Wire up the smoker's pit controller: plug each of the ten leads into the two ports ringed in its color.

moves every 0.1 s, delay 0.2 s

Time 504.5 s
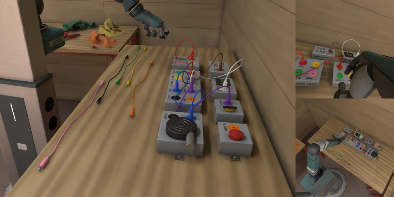C527 R509575528523592532582500442013t518527606i517567608m506543574e412464533

B500500422
B500500420
B500500421
B500500423
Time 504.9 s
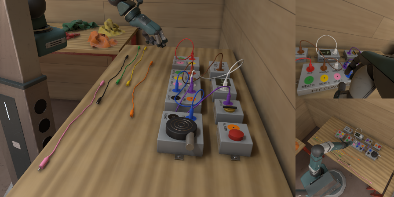C527 R507575498529592526567500426013t518527606i517567608m506543574e413464524

B500500428
B500500435
B500500443
B500500452
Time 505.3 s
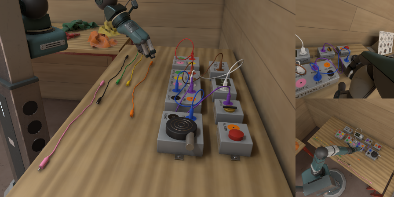C527 R498575468534592519549500413013t518527606i517567608m506543574e412464515

R500500500 B500500464
B500500475
R500500501 B500500487
R500500501
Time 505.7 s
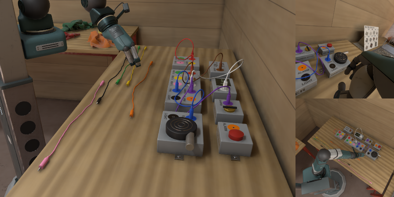C527 R489575451537592514536500407013t518527606i517567608m506543574e411464510

hold
hold
hold
R501502510500498500500t500503500i500498500
R502505522500497500500t500504499i500496498m500500499
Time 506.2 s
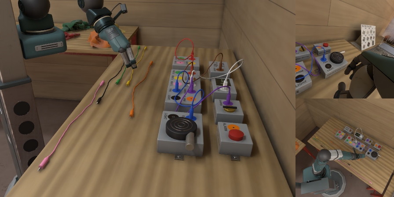C527 R487575448537592513534500406013t518527606i517567608m506543574e411464509

R503508535500495499500t500503500i500497500m500500501
R503511545500493499500t500503499i501496499m500500499
R504514554500491499500t500501501i500499501m500500501
R506515560501489499500t500503498i501495498m500500499
